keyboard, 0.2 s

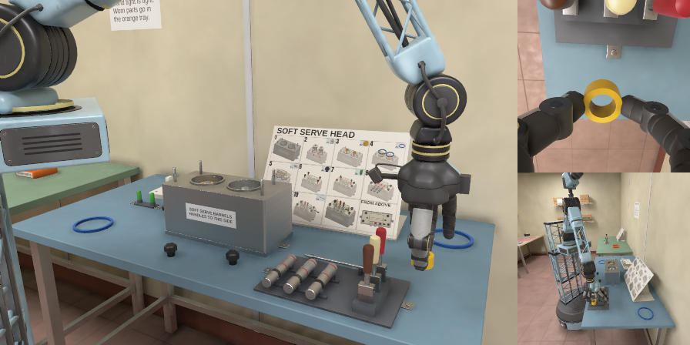R 292 351 714, 3 100 4, 49 -5 87, 29, tips 0 -28 175, 30 101 174, 0 24 177, -30 101 173. Base. Camera 486, -1 26 96, 100 3 0

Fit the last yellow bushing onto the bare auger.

> a20 r35 w22 x15 thumb 0 0 1 middle 0 1 1 ring 0 -2 1
